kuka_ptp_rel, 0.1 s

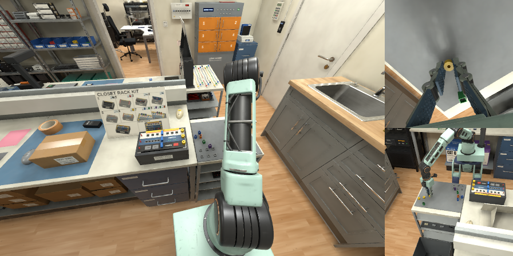R joints 15 52 -23 80 23 52 -16, 546 -291 46, 1 0 -100, 46 89 0, 18. Torso joints 400. Base. Camera -1 118 677, 67 -14 -72, -21 -98 0

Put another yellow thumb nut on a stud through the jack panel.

PTP_REL {A1 -1.21, A2 -2.54, A3 0.78, A4 2.09, A5 -1.51, A6 0.00, A7 -2.77}
GRIP(0.0)
